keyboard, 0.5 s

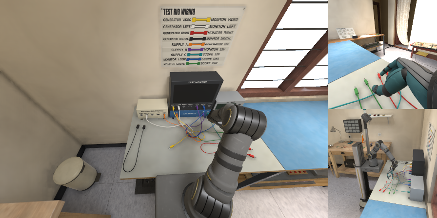R 466 588 396, 63 68 38, 52 0 -85, 20, tips 13 17 104, 12 62 105, 5 36 62. Base. Head -3 45. Camera 718, 0 71 71, 100 0 0

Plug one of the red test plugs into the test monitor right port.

> d27 f27 s48 e31 x1
